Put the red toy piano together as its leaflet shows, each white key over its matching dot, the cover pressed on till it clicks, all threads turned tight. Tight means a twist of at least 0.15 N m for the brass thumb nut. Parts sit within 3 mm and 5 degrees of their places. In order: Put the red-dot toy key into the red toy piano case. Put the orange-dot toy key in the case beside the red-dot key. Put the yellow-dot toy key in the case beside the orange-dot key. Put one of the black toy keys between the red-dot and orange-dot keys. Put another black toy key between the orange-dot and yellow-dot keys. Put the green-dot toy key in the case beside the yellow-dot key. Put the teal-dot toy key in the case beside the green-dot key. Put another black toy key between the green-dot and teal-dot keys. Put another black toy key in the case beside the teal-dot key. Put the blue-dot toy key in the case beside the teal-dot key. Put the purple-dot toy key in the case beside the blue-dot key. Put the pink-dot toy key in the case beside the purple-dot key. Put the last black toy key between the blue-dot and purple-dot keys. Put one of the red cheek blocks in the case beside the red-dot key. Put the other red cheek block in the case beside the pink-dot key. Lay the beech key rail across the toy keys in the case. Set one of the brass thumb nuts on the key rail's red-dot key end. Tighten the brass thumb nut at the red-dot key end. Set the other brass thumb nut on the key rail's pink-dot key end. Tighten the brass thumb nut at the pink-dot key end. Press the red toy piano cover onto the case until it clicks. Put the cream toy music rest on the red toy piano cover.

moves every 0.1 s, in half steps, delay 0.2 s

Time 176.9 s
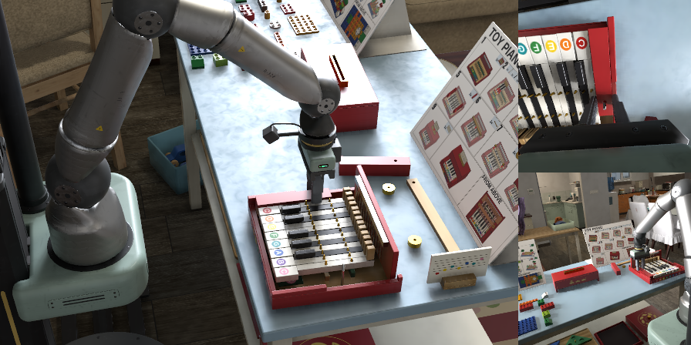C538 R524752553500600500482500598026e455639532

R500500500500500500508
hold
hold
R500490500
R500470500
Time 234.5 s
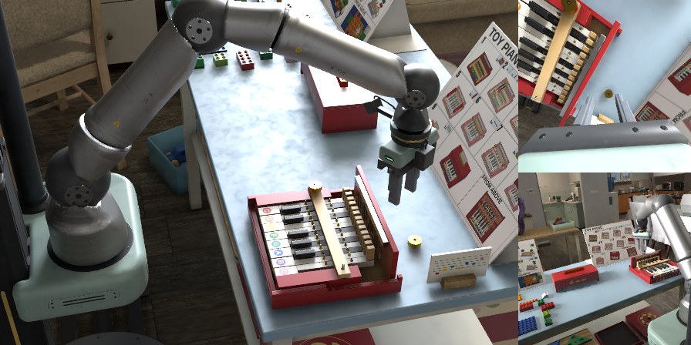C538 R565736532500600500556500583039e478654543

R527574485500454500500
R512572495500478500500
R504552498
R502530500
R500512500500500498500
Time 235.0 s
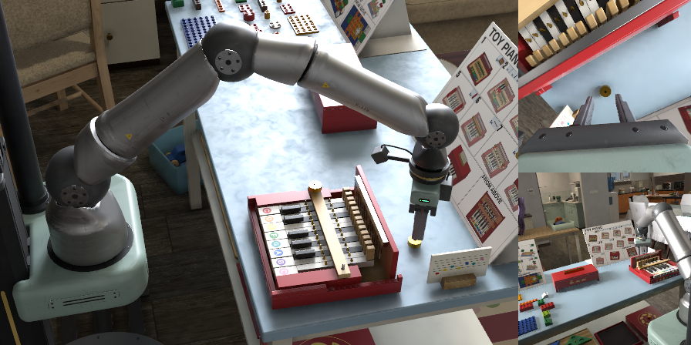C538 R572754528499600500522500598039e488663539

hold
hold
hold
hold
R496514504
R494526506
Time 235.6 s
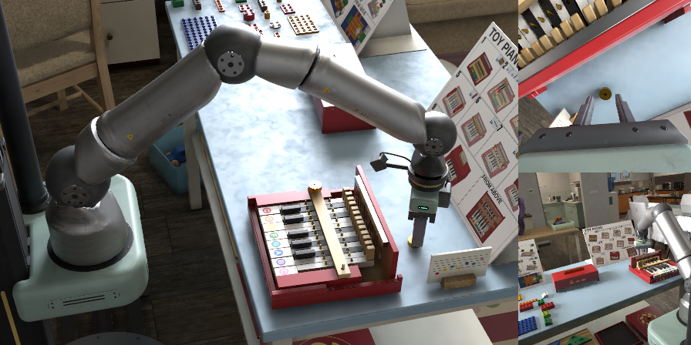C538 R572755528500600500522500598039e488663539

R496528504
R498522500
R500514500
hold
hold
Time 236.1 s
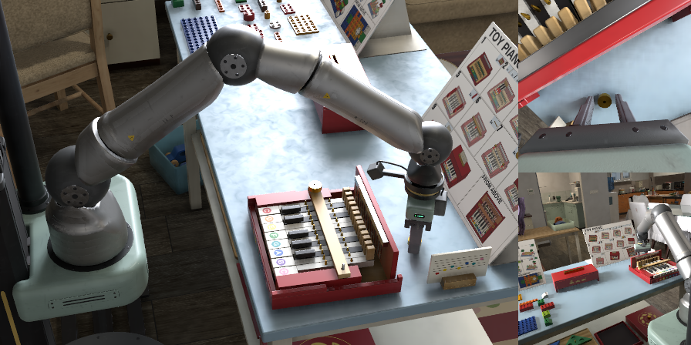C538 R571761529500600500522500598039e489665539

hold
R500498500500500500461
hold
R500500500
hold
R500490500
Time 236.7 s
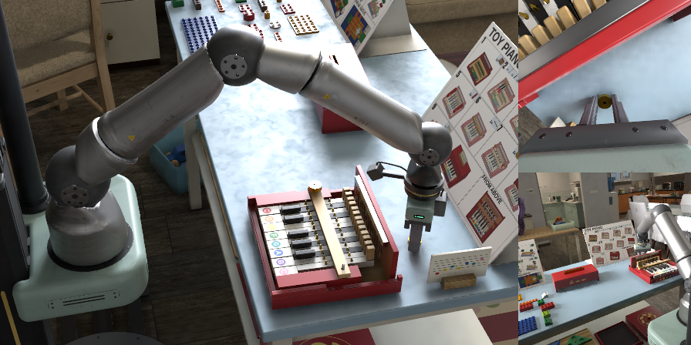C538 R571761529500600500522500598025e489665539

R500470500
R500442500
R498416498500496500500
R490408492500478500500
R479418481498450502500
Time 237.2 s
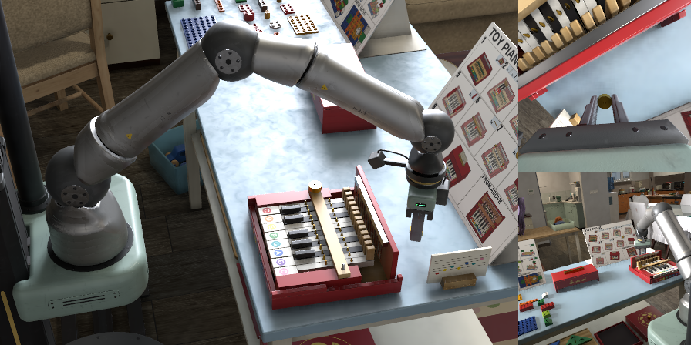C538 R571752529501600500521500598025e487662539

R469442475498430502500
R463466472500420500500
R463482470500416500500
R465492470500414502500
R465498470500416502500
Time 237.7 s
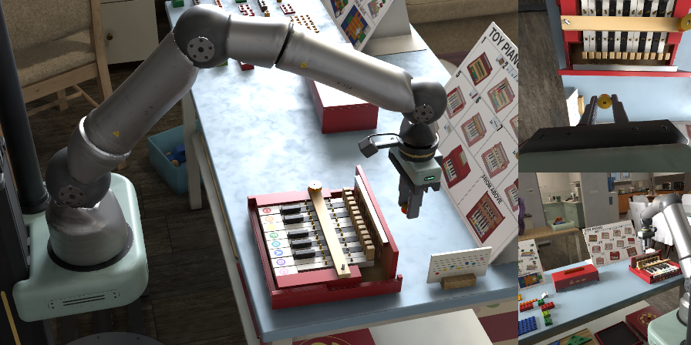C538 R562735522501600500456501590025e475651532

R463502470500416500500
R463502472500416500500
R465502470500416500500
R465502470500416500500
R463502470500414500500
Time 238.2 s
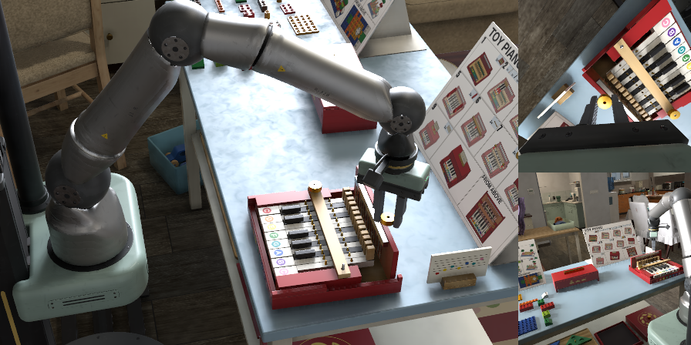C538 R552735514500600500405500530025e467646525

R463502470500414500500
R463502470500416500500
R463502470500416500500
R463504470498414500500
R465510470498418500500
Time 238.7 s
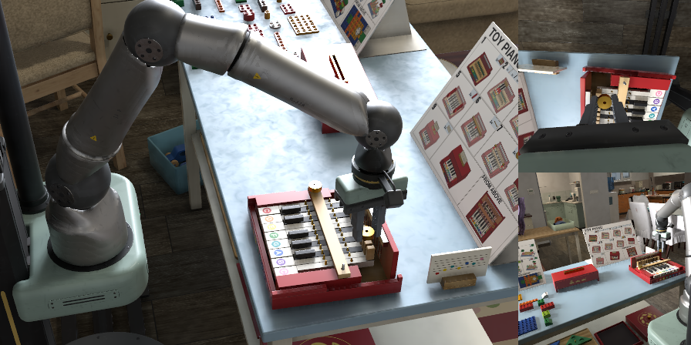C538 R543736506501600500409501457025e461643519

R467518473500424502500
R475526479500442502500
R486530489500468500500
R496522498500488500500
R500510500
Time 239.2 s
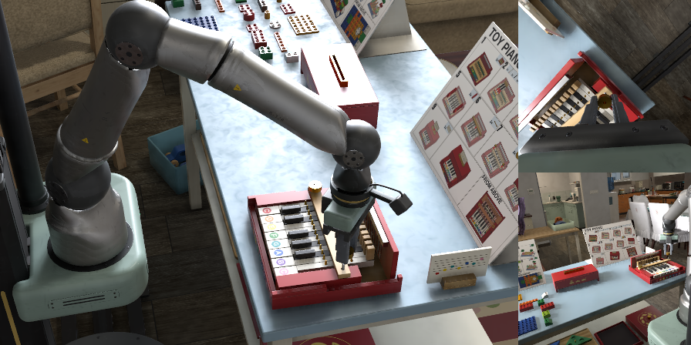C538 R535741499500600500457500410025e455641514

hold
hold
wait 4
R498502500500498498500
R498506502
R498510502502500500500
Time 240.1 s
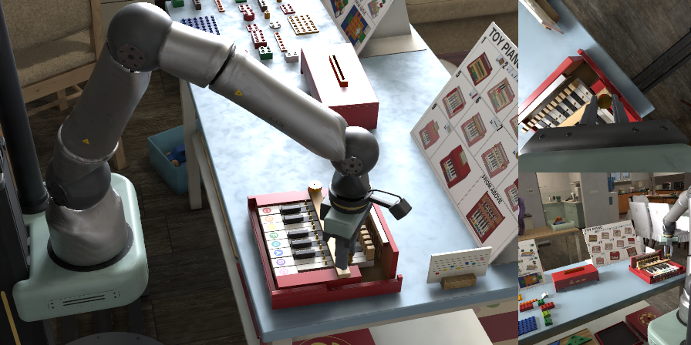C538 R535743499500600500458500409025e456642514

R500516502
R500516500
R500514500
R500510500
hold
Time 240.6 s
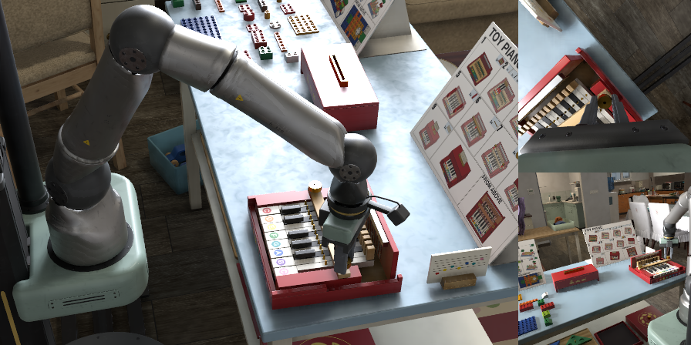C538 R534747500501600501458501409025e457643513

hold
R500502500500550500500
R500502500500600500500
R500502500500614500500
R500502500500616500500
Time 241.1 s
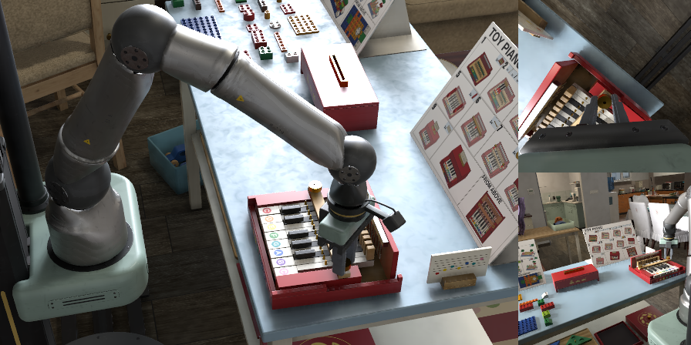C538 R534747500501600500428501431025e457642515

R500502500500618500500
R500502500500618500500
R500502498500618500500
R500502498500616500500
R500502500500616500500e509500528
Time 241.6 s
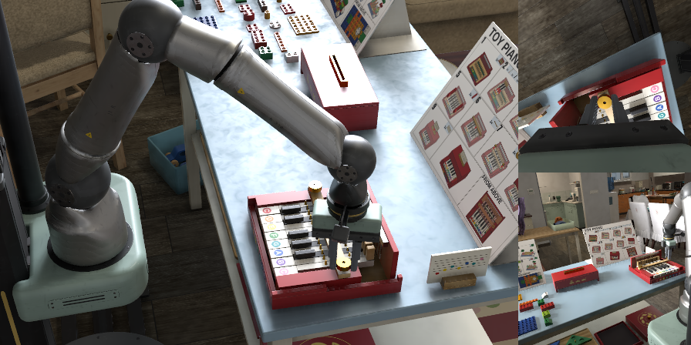C538 R534747500500600500403501524025e459642520

R500500500500618500500
R500500498500618500500
R500500498500616500500
R500500498500616500500
R500500498500616500500
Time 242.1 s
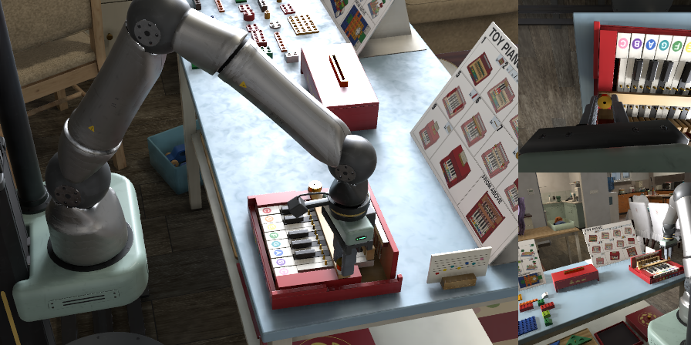C538 R534747500500600499490501600025e461642528

R500500498500616500500
R500500498500616500500
R500500498500618500500
R500500498500618500500
R500500498500616500500
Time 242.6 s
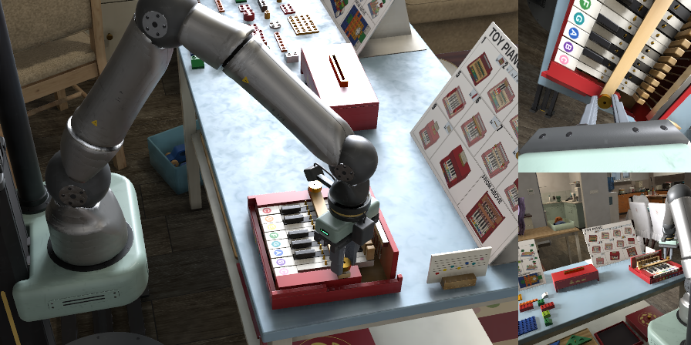C538 R534747500499600500586501552025e464643534

R500500498500616500500
R500500498500616500500
R500500498500616500500
R500500498500616500500
R500500498500616500500e514514539
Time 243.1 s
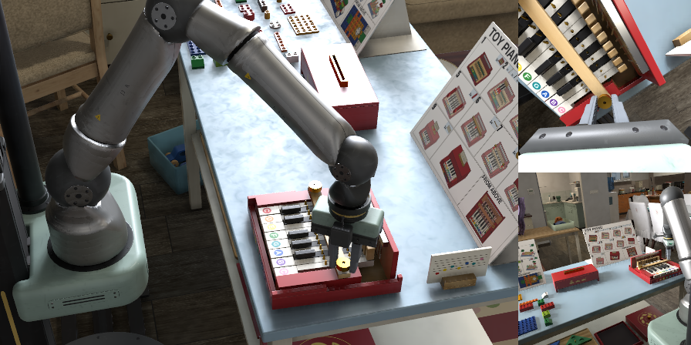C538 R534747500500600501589501455025e466645540

R500500498500616500500
R500500498500616500500
R500500498500616500500
R500500498500608500500
R500500500500566500500
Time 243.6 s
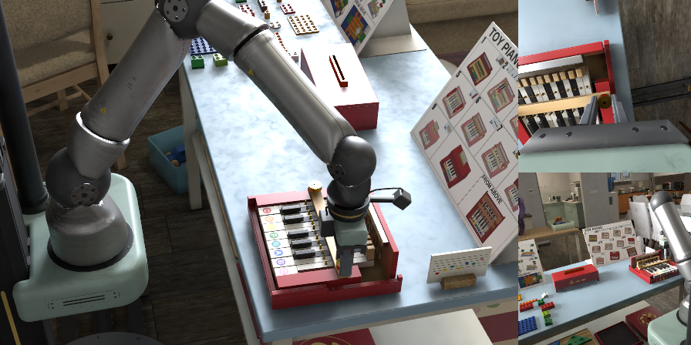C538 R534747500501600501487501401025e471649551

R500500500500522500500
hold
R500500498500500500500
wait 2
R500500500500500500510
R500500500500500500508
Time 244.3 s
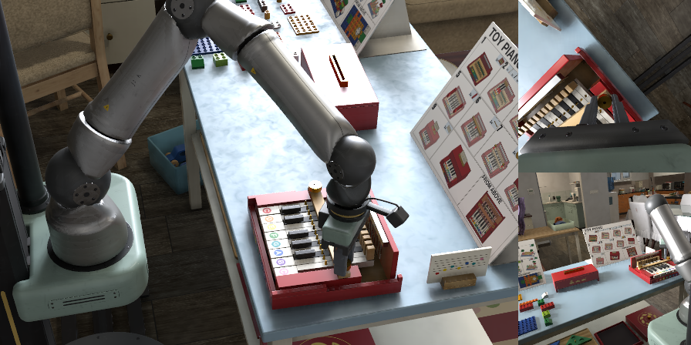C538 R534747500501600500459501409025e472651554

hold
hold
R500500500500472500500
R500500500500426500500
R500500500500394500500
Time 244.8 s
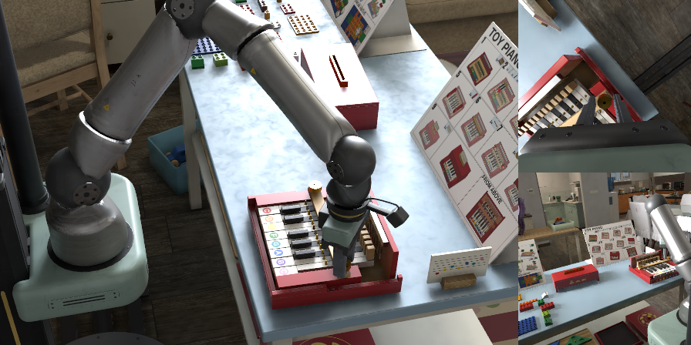C538 R534747500501600500467501406033e472651553

R500500500500384500500
R500500500500384500500
R500500500498384500500
R500500500500384500500
R500500500500384500500
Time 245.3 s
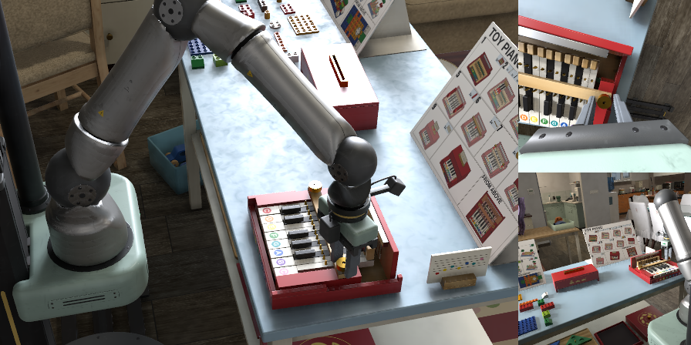C538 R534747500500600500559500419033e468647545

R500498500500386500500
R500500500500384500500
R500500498500384500500
R500500500500384500500
R500500502500384500500
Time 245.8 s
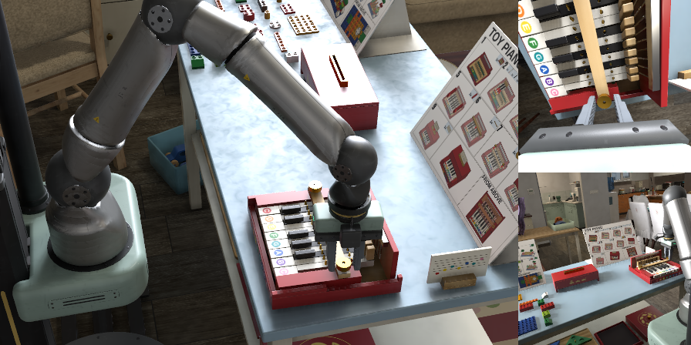C538 R534747499500600500598500517033e465644537

R500500500500384500500
R500500500500384500500
R500500500498384500500
R500500500498384500500
R500500500500384500500
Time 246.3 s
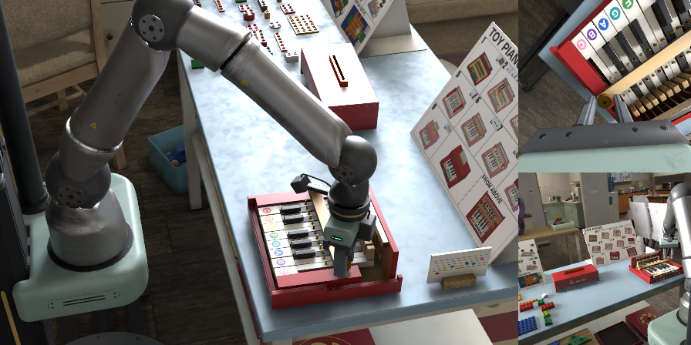C538 R534747500500600499516501599033e462642529

R500500498500384500500
R500498500500384500500
R500500500500384500500
R500500500498384500500
R500500500498384500500
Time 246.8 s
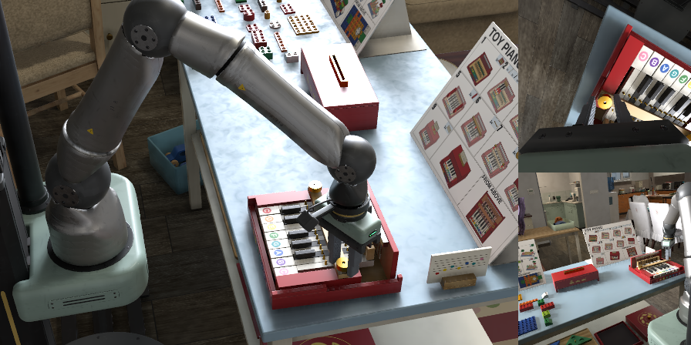C538 R534747500501600500418501557033e460642523

R500500500500384500500
R500500500500384500500
R500500500500384500500
R500500500500384500500
R500500500500386500500
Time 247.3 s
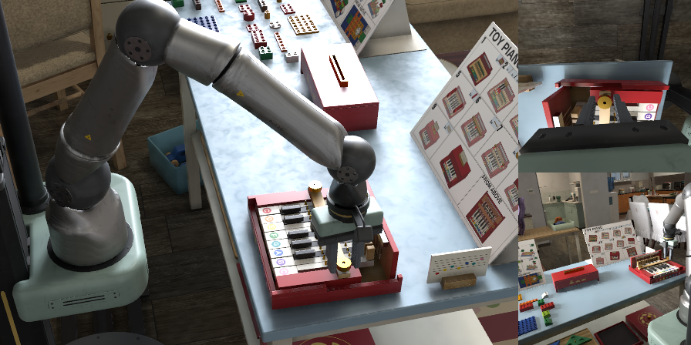C538 R534747500501600500413501451033e458642517

R500500500500412500500
R500500500500458500500
hold
hold
hold
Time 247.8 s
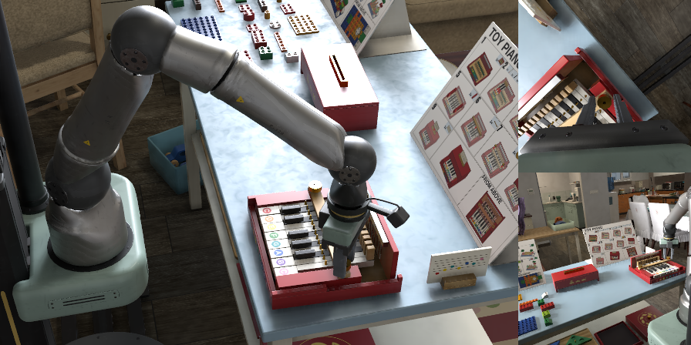C538 R534747500501600500459501409033e457643513

R500500500500500500467
hold
hold
hold
R500500500500528500500
R500502500500576500500
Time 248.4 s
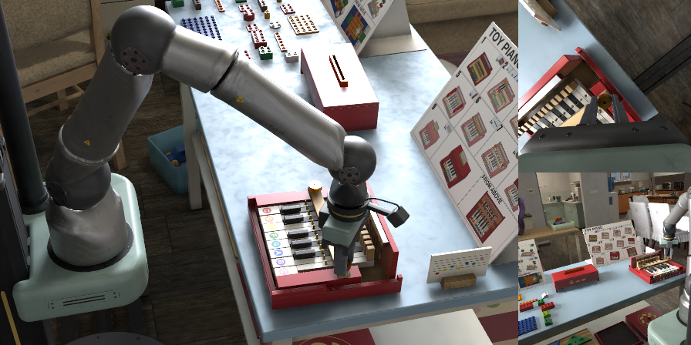C538 R534747500501600500459501409025e457643513

R500502500500606500500
R500502500500614500500
R500502500500616500500
R500502500500616500500
R500502500500616500500
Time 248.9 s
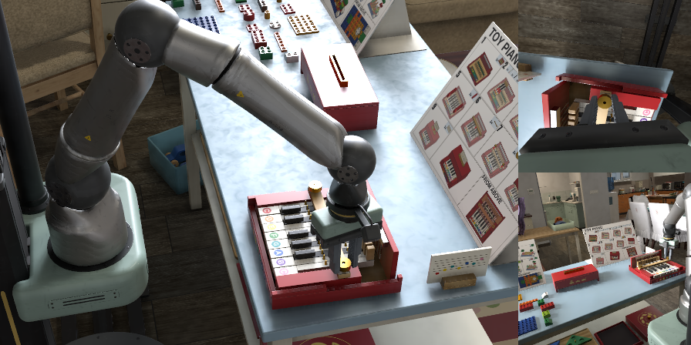C538 R534747500501600500405501469025e458642517

R500502500500616500500
R502502500500618500500
R502502500500616500500
R502502500500616498500
R502502500500616498500
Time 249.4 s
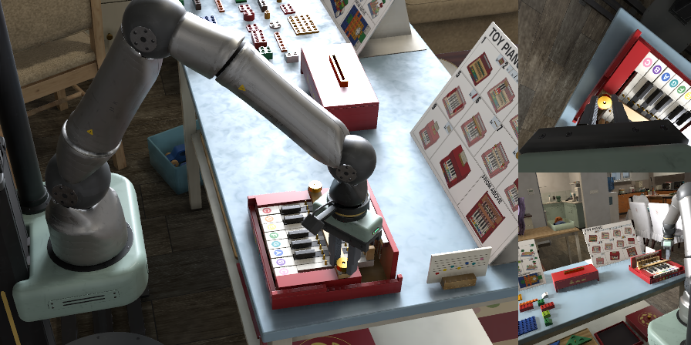C538 R534747500500600499431501572025e460642523

R502502500500616500500
R502502498500616500500
R502502498500616500500
R502502498500616498500
R502502498500618498500e511504530
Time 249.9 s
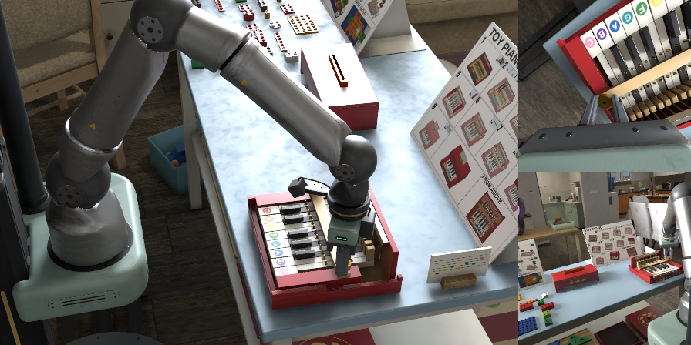C538 R534747500499600499545501589025e462643530

R502502498500616500500
R502502498500616500500
R500502498500616500500
R500502498500616500500
R500502498500616500500
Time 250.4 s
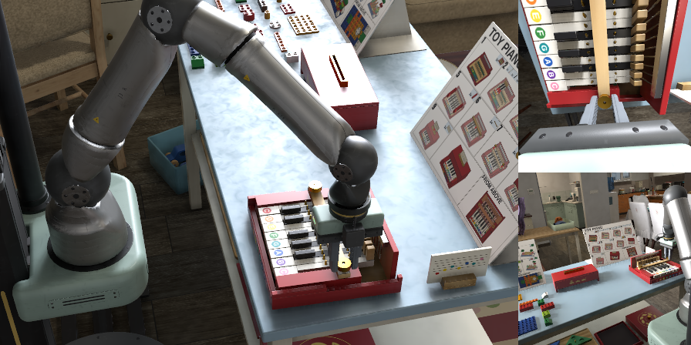C538 R534747500499600500600501498025e465644538

R500502498500616500500
R500502498500618500500
R500502498500618500500
R500502498500616500500
R500502498500616500500
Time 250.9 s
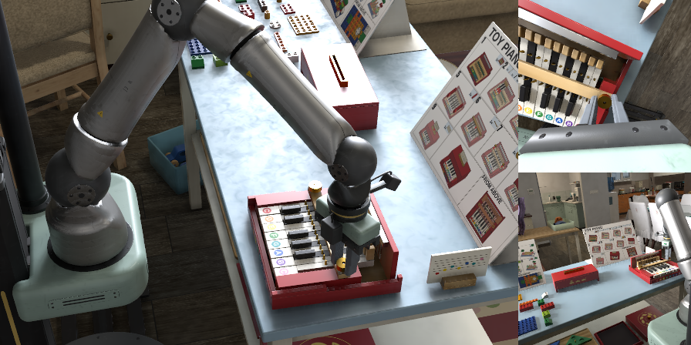C538 R534747500500600501541501409025e469647546

R500502498500616500500
R500502500500590500500
R500502500500542500500
hold
hold
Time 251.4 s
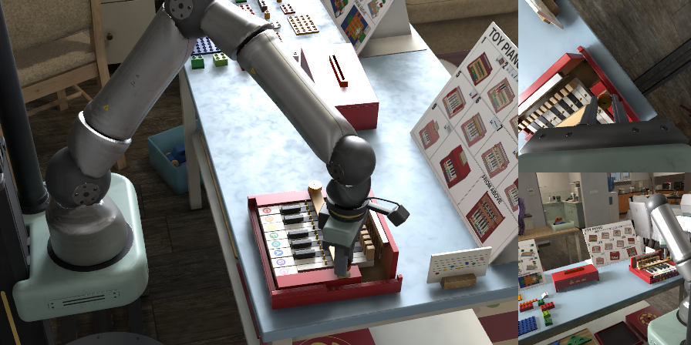C538 R534747500501600500459501409025e472650553

R500502500500500500510
R500502500500500500508
hold
hold
R500500500500490500500
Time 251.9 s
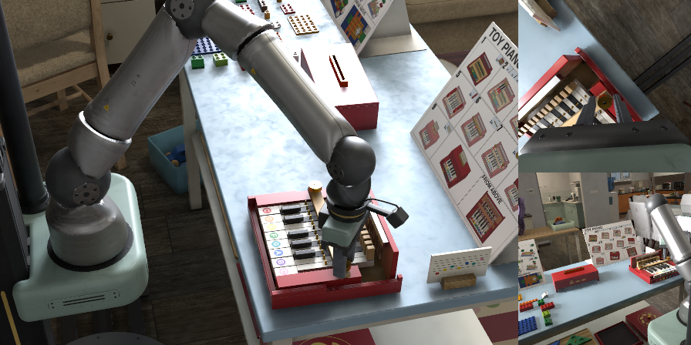C538 R534747500501600500458501409033e472651554

R500500500500450500500
R500500500500406500500
R500500498500386500500
R500500500500384500500
R500498500500384500500
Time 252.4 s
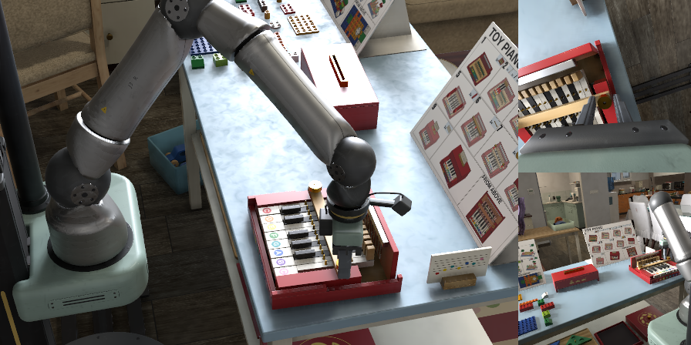C538 R534748500501600501517501402033e470648548

R500498500500384500500
R500500500498384500500
R500500500498384500500
R498500500500384500500
R500500500500384500500
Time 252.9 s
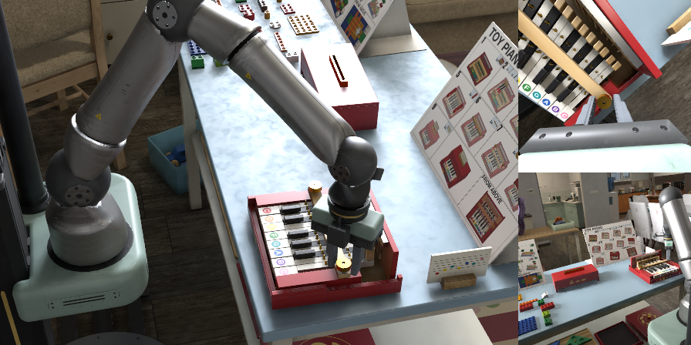C538 R534747500500600500596500473033e466644539

R500500500500384500500
R500500500500384502500
R500500498500384502500
R500500500500384500500
R500500500500384500500
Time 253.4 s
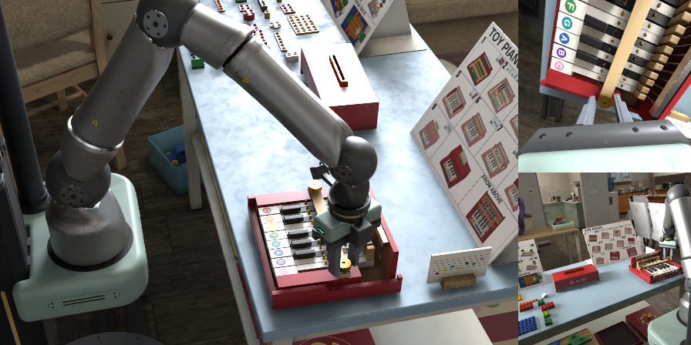C538 R534747500499600500566501575033e463643532

R500500500500384500500
R500500500500384500500
R500500500500384500500
R500500500500384500500
R500500500500384500500
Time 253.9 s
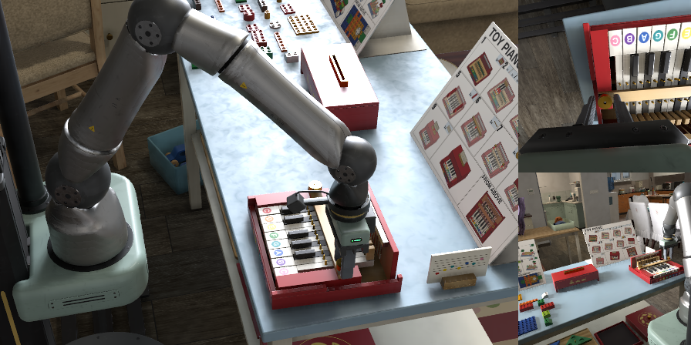C538 R534747500500600500472500596033e461642527

R500500500500384500500
R502500500498384500500
R500500500500384500500
R500500500500384500500
R500500500500384500500
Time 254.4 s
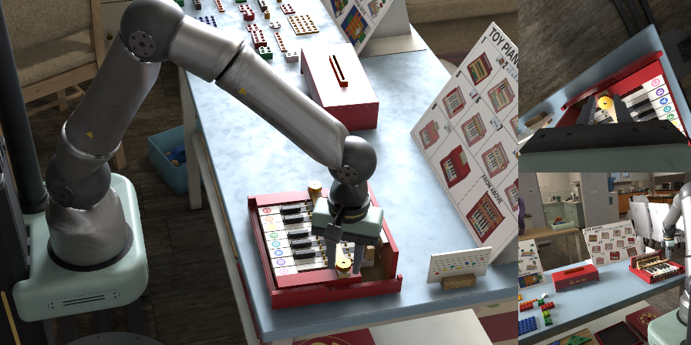C538 R534747500500600500400500505033e459642519

R500500502500384500500
R500500500500384500500
R500500500500392500500
R500500500500434500500
hold
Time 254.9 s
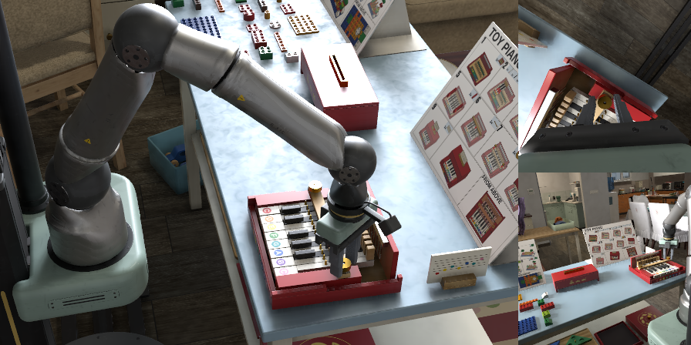C538 R534747500500600500450500413033e457643513

hold
hold
R500500500500500500493
hold
hold
R500500500500500500493
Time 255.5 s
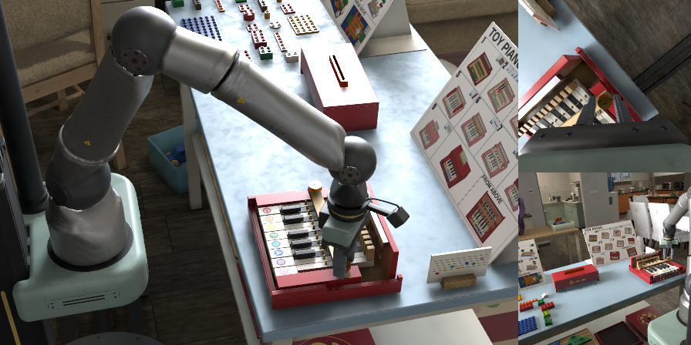C538 R534747500500600500459500409026e457643512

hold
R500500500500500500493
R500500500500528500500
R500500500502574500500
R500500500502606498500
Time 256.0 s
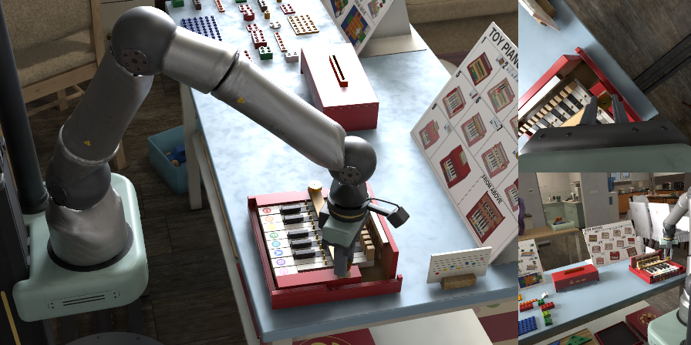C538 R534747500500600500451500413025e457643513

R500500500500616498500
R500500500500616500500
R500500500500616500500
R500500500500616500500
R500500500500616500500
